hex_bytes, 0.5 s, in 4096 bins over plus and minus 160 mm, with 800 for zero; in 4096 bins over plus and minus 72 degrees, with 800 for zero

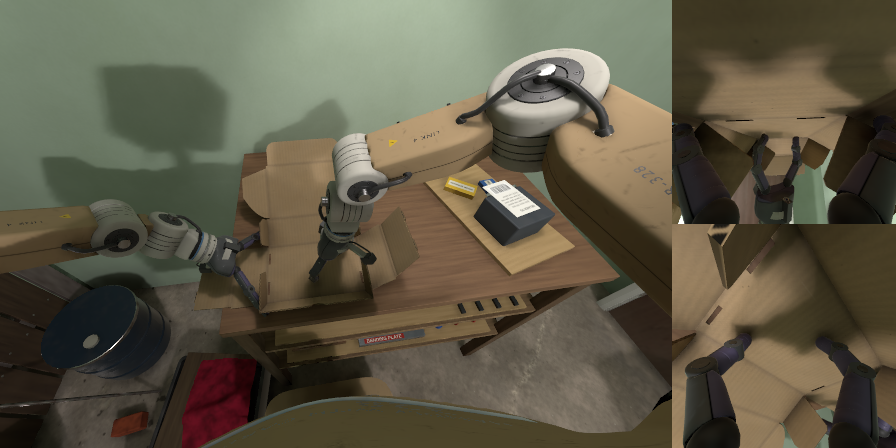R -16 523 312, -16 98 11, -60 -1 -80, 76, tips 0 -47 146, 0 46 147. L -151 539 303, 70 70 10, -14 0 99, 126, tips 0 101 127, 0 -105 126. Base. Head -9 50. Camera 542, 0 77 64, 100 0 0

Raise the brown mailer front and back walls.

8008008008008008006348008008008008008007807CE7527F97E78050008007B982F800834820800800800800800
